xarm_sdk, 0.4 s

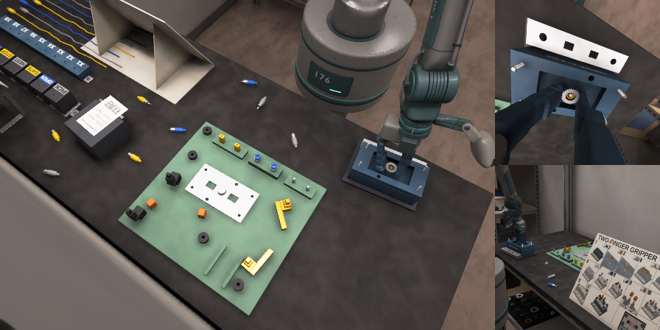R 425 287 69, 17 16 -97, -11 98 14, 25. Base. Camera 948 195 810, -41 -27 -87, -53 85 -1
arm.set_servo_cartesian([425.5, 286.7, 69.5, 171.6, 10.6, -175.4])
arm.set_gripper_position(239)
base.move(0.0, 0.0, 0.0)

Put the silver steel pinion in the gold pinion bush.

arm.set_servo_cartesian([425.4, 286.5, 65.0, 171.6, 10.7, -175.4])
arm.set_gripper_position(147)
